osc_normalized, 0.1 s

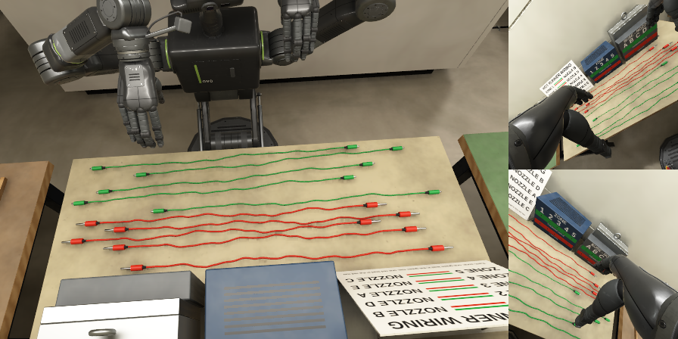R 481 -105 331, 0 0 -100, 100 0 0, 96, tips 15 -12 123, 21 106 124, 4 106 125, -13 107 122, -28 104 102. L 321 193 396, 0 -1 -100, -100 0 0, 96, tips 15 12 123, 21 -106 124, 4 -106 125, -13 -107 122, -28 -104 102. Base. Camera 919 86 887, -47 2 -88, 7 100 -2

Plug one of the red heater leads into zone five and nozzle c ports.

[0.004, 0.002, -0.001, 0.000, 0.000, 0.000, -1.00, 0.000, 0.000, 0.000, 0.000, 0.000, 0.000, 0.000, 0.000, 0.000, 0.000, 0.000, 0.000, 0.000, 0.000, 0.000, 0.004, 0.003, -0.001, 0.000, 0.000, 0.000, -1.00, 0.000, 0.000, 0.000, 0.000, 0.000, 0.000, 0.000, 0.000, 0.000, 0.000, 0.000, 0.000, 0.000, 0.000, 0.000, 0.075, 0.056, -0.002]
